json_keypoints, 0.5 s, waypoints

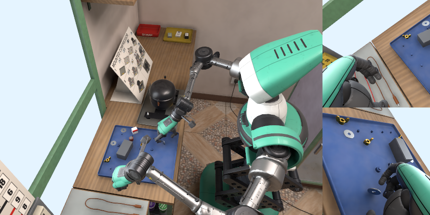R 469 16 830, -1 0 -100, 82 57 -1, 34, tips 16 13 110, 15 80 111, 6 44 74, -10 40 66, -21 39 59. L 562 343 1002, -21 -12 -97, -98 9 20, 40, tips 15 -19 124, 24 -74 125, 7 -74 125, -10 -40 66, -21 -39 60. Base. Camera 393 747 1848, 9 -68 -73, -99 -14 0
{"right": {"points": [469.9, 16.5, 950.2, 446.9, 0.5, 830.5, 491.3, 31.4, 830.0], "thumb": [15.5, 13.0, 110.4], "index": [15.1, 80.4, 111.0], "middle": [6.1, 43.7, 74.0], "ring": [-10.0, 39.8, 66.3], "little": [-21.1, 38.8, 59.3]}, "left": {"points": [586.8, 357.0, 1118.7, 532.8, 345.7, 1008.1, 591.1, 340.2, 996.3], "thumb": [14.8, -19.4, 124.4], "index": [23.9, -74.3, 125.4], "middle": [6.5, -73.9, 125.2], "ring": [-9.8, -40.4, 65.8], "little": [-21.0, -38.8, 59.9]}, "base": [0.0, 0.0, 0.000]}

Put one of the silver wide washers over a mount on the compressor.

{"right": {"points": [457.7, 7.5, 944.8, 434.8, -8.4, 825.0, 479.1, 22.5, 824.6], "thumb": [15.4, 13.0, 110.8], "index": [15.8, 80.5, 110.6], "middle": [6.1, 43.7, 74.1], "ring": [-10.0, 39.7, 65.7], "little": [-20.8, 38.6, 59.2]}, "left": {"points": [587.2, 357.4, 1118.9, 533.0, 346.0, 1008.3, 591.0, 340.5, 996.5], "thumb": [14.5, -19.3, 124.7], "index": [23.9, -74.3, 125.3], "middle": [6.6, -74.0, 125.2], "ring": [-9.8, -41.3, 65.9], "little": [-20.7, -38.7, 59.9]}, "base": [-0.2, 0.1, 0.000]}
